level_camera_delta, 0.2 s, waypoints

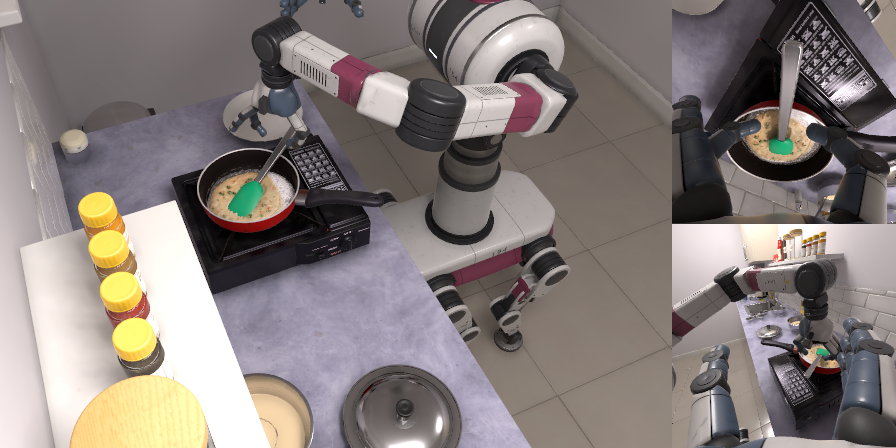R -33 798 1231, 0 7 -100, -100 0 0, 126, tips 0 -75 145, 23 74 147, 0 74 147, -23 74 147. L -126 977 1046, -8 100 -4, 86 5 -51, 49, tips 0 34 133, 23 -93 137, 0 -33 137, -23 -91 138. Camera 1176, 0 77 64, 100 0 0

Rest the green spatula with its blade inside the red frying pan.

R500500500 L518465510497506503534t500518512i500492493m500483510r500489492
